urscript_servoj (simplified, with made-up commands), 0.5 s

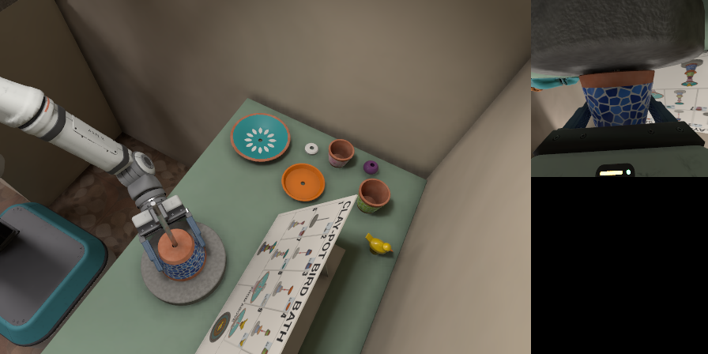R joints -34 58 92 -107 64 151, 725 221 87, 85 -46 -25, 48 88 0, 92. Torso joints 478. Base. Camera 987 82 859, -22 46 -86, 88 48 3
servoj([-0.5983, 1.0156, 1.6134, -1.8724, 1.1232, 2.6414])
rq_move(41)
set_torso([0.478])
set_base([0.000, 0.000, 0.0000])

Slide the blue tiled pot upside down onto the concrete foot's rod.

servoj([-0.5986, 1.0307, 1.6084, -1.8808, 1.1262, 2.6504])
rq_move(3)
